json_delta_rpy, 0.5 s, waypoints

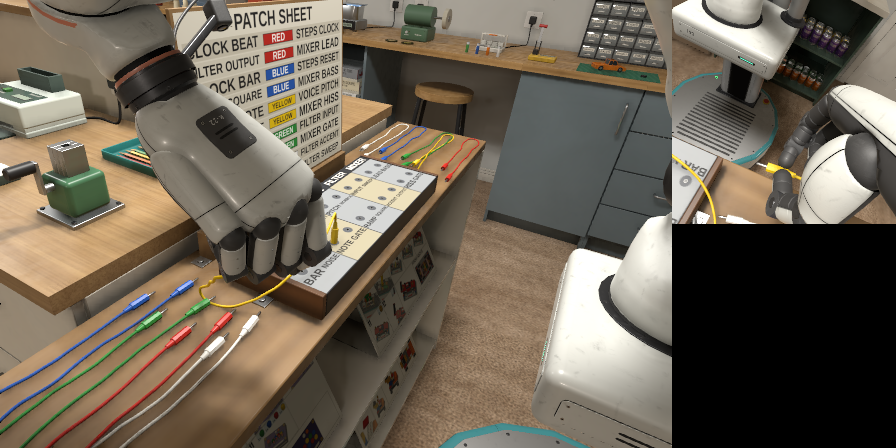R 472 269 137, 9 -21 -97, -100 3 -9, 0, tips 25 53 155, 27 77 157, 9 64 90, -14 60 81, -31 59 73. Base. Camera 234 579 421, 40 -76 -51, -87 -50 6

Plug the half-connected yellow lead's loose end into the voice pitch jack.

{"arm": {"position": {"x": 33.2, "y": -74.3, "z": 39.4}, "rotation": {"roll": 15.9, "pitch": -0.7, "yaw": -12.7}, "thumb": {"thumb_x": 1.0, "thumb_y": 9.5, "thumb_z": -4.0}, "index": {"index_x": 1.3, "index_y": -8.5, "index_z": -4.0}, "middle": {"middle_x": 0.0, "middle_y": 0.2, "middle_z": -0.4}, "ring": {"ring_x": -0.8, "ring_y": 1.3, "ring_z": -1.4}, "little": {"little_x": -0.1, "little_y": 0.0, "little_z": -0.8}}}
